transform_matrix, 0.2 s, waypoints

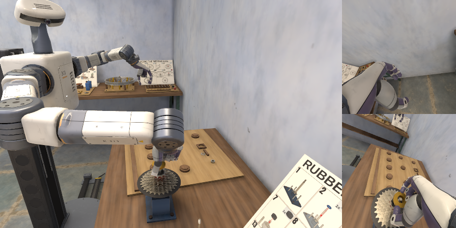R 522 -449 154, -20 9 -98, 29 96 3, 21, tips 16 21 107, 17 71 107, 6 45 63, -10 43 56, -22 41 51. L 466 361 237, 1 -1 -100, -86 -50 -1, 55, tips 15 -12 124, 24 -82 125, 7 -82 125, -10 -40 66, -21 -39 59. Base. Camera 513 -963 526, 9 93 -36, 100 -9 0
right matrix: -0.935 0.294 -0.199 0.522 0.282 0.955 0.088 -0.449 0.216 0.026 -0.976 0.154; gripper: 0.021; thumb: 0.016 0.021 0.107; index: 0.017 0.071 0.107; middle: 0.006 0.045 0.063; ring: -0.010 0.043 0.056; little: -0.022 0.041 0.051
left matrix: 0.502 -0.865 0.012 0.466 -0.865 -0.502 -0.008 0.361 0.013 -0.006 -1.000 0.237; gripper: 0.055; thumb: 0.015 -0.012 0.124; index: 0.024 -0.082 0.125; middle: 0.007 -0.082 0.125; ring: -0.010 -0.040 0.066; little: -0.021 -0.039 0.059
base: 0.000 0.000 0.000

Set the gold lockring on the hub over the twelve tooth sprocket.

right matrix: -0.939 0.286 -0.194 0.523 0.278 0.958 0.068 -0.449 0.205 0.010 -0.979 0.153; gripper: 0.007; thumb: 0.017 0.027 0.105; index: 0.018 0.066 0.106; middle: 0.006 0.045 0.064
left matrix: 0.502 -0.865 0.012 0.467 -0.865 -0.502 -0.008 0.361 0.013 -0.006 -1.000 0.237; gripper: 0.056; little: -0.021 -0.040 0.059
